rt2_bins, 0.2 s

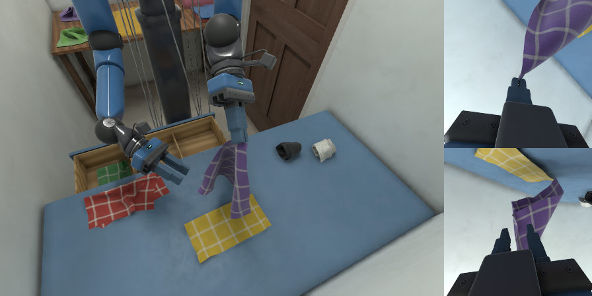R 546 -136 931, 73 61 -31, -68 65 -33, 32. L 613 -10 1099, 81 -17 -56, -19 83 -53, 2. Base. Camera 860 -170 1444, -55 27 -79, 41 91 2

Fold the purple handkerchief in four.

0 129 132 129 122 122 123 176 128 128 128 128 128 128 255 128 128 128
